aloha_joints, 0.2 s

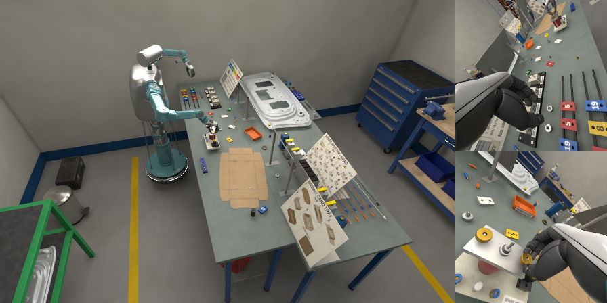R joints 66 86 -78 102 61 -43 40, 462 -499 143, 0 0 -100, 98 -19 0, 14, tips 9 32 123, 24 62 125, 7 60 125. L joints 93 86 -88 115 107 -57 -27, 410 335 243, 0 -1 -100, -62 78 -1, 28, tips 15 -25 125, 24 -68 126, 6 -68 125. Torso joints 381. Base. Camera 167 -2106 1466, 18 70 -69, 97 -25 0
[1.629, 1.495, -1.533, 2.002, 1.867, -0.990, -0.473, 0.29, 0.015, -0.025, 0.125, 0.024, -0.068, 0.126, 0.006, -0.068, 0.125, 1.157, 1.508, -1.362, 1.780, 1.069, -0.758, 0.690, 0.14, 0.009, 0.032, 0.123, 0.024, 0.062, 0.125, 0.007, 0.060, 0.125, 0.381, 0.000, 0.000, 0.000]

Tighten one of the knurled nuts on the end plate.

[1.628, 1.496, -1.534, 1.999, 1.870, -0.990, -0.478, 0.28, 0.015, -0.025, 0.125, 0.024, -0.068, 0.126, 0.006, -0.068, 0.125, 1.152, 1.483, -1.348, 1.829, 0.919, -0.890, 0.978, 0.00, 0.022, 0.052, 0.116, 0.022, 0.052, 0.122, 0.006, 0.051, 0.121, 0.381, 0.000, 0.000, 0.000]
